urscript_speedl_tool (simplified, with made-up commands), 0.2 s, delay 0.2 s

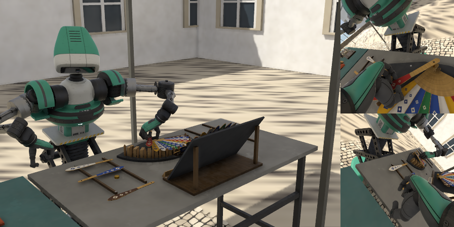R -531 639 1460, 1 100 0, 50 0 87, 18, tips 17 24 107, 17 70 108, 6 43 74, -10 41 66, -21 39 59. L -114 686 1864, -1 99 14, 100 1 1, 8, tips 17 -30 106, 18 -62 108, 7 -44 68, -10 -41 61, -21 -41 55. Base. Camera 757, 0 28 96, 100 1 0

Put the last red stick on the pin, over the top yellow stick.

right: speedl(in_tool([0.000, 0.000, 0.000, 0.00, 0.00, 0.00]), a=5)
right: rq_move(208)
right: set_thumb([0.000, 0.000, 0.000])
right: set_index([0.000, 0.000, 0.000])
right: set_middle([0.000, 0.000, 0.000])
right: set_ring([0.000, 0.000, 0.000])
right: set_little([0.000, 0.000, 0.000])
left: speedl(in_tool([-0.009, 0.005, 0.007, 0.00, 0.00, 0.00]), a=5)
left: rq_move(240)
left: set_thumb([0.000, 0.000, 0.000])
left: set_index([0.000, 0.000, 0.000])
left: set_middle([0.000, 0.000, 0.000])
left: set_ring([0.000, 0.000, 0.000])
left: set_little([0.000, 0.000, 0.000])
set_base([0.000, 0.000, 0.00])
